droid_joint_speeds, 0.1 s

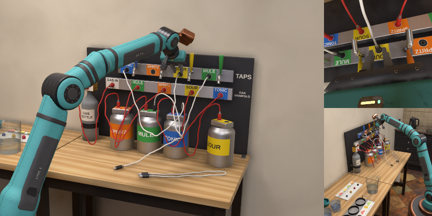R joints 43 21 57 18 61 -29, 782 -587 1179, 66 -24 -71, 30 95 -5, 24. Camera -1216 -551 1493, 97 2 -24, 2 -100 3

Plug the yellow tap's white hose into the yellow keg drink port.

[0.01, -0.31, 0.38, -0.17, 0.10, 0.22, 0.78]
